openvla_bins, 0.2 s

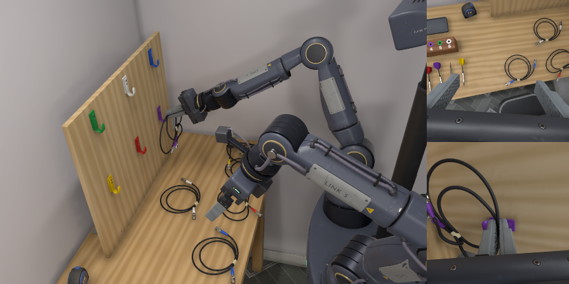R -150 -100 1431, -85 23 47, -46 -77 -44, 4. L 28 114 859, -41 53 74, 52 -54 67, 110. Camera 1013, -5 -80 -60

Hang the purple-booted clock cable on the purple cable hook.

111 127 134 128 128 128 0 128 128 128 128 128 128 255
